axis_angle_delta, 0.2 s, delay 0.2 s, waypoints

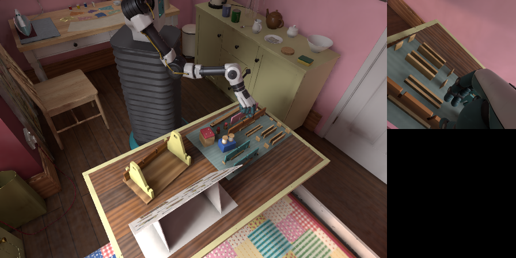R 597 -302 131, 1 0 -100, 84 -55 1, 26, tips 15 26 124, 24 67 126, 6 67 126, -10 40 66, -22 39 59. Base. Camera 505 -1224 966, -13 66 -74, 98 22 3

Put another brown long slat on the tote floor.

position: 2.7 3.3 -2.8; rotation: -0.03 0.10 -0.99 6.1; gripper: 2.6; thumb: 0.0 0.0 0.0; index: -0.1 0.0 0.0; middle: 0.0 0.0 0.0; little: 0.0 0.0 0.0
base: 0.0 0.0 0.0
